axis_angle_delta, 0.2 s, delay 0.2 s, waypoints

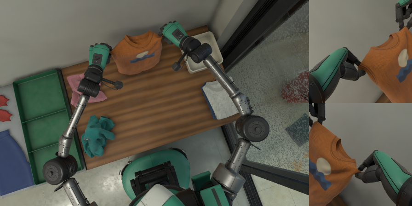R 746 -241 324, 47 23 -85, 77 37 53, 0, tips 15 36 125, 17 52 126, 6 45 63, -10 43 56, -22 42 51. L 745 -11 331, 48 -25 -84, -75 38 -54, 0, tips 15 -36 125, 17 -51 125, 7 -45 63, -10 -43 56, -22 -42 51. Base. Camera 341 -74 1164, 16 -5 -99, -32 -95 0

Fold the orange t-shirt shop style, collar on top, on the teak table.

right position: -2.5 0.4 -2.8; rotation: 0.39 -0.63 -0.67 0.9; thumb: 0.2 2.2 -0.8; index: 0.4 -2.0 -0.8; middle: 0.0 0.0 0.0; ring: 0.0 0.0 0.0; little: 0.1 -0.1 0.0
left position: -2.5 0.3 -2.9; rotation: -0.13 -0.59 0.80 0.6; gripper: 0.0; thumb: 0.2 -2.0 -0.8; index: 0.4 1.9 -0.9; middle: 0.0 0.0 0.0; ring: 0.0 0.0 0.0; little: 0.1 0.1 0.0
base: 0.0 0.0 0.0
